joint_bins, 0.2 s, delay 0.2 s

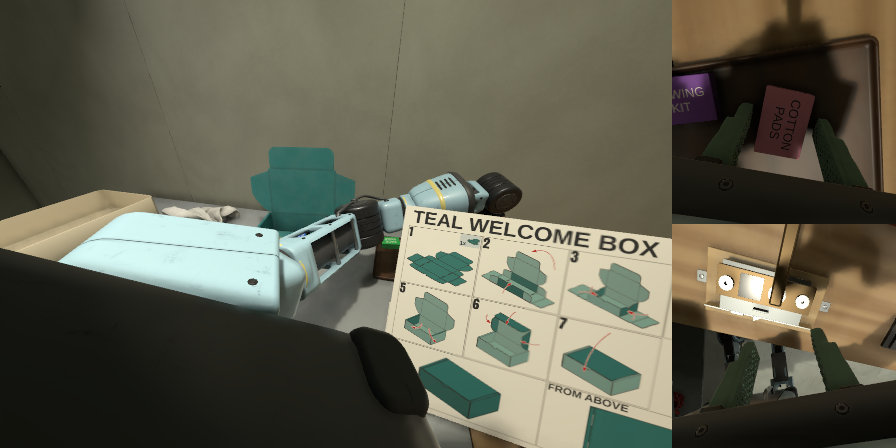R joints 157 52 -78 125 130 -106 81, 338 -213 1049, 0 1 -100, 0 -100 -1, 50. L joints 108 50 -58 66 60 -93 52, 653 498 825, 19 17 -97, 68 -73 0, 58. Torso joints 286. Base. Head 77 30. Camera 170 88 1212, 19 85 -50, 98 -22 0

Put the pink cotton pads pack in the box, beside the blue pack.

128 128 128 128 128 128 128 115 128 128 128 128 128 128 128 83 128 128 128 128 128 128
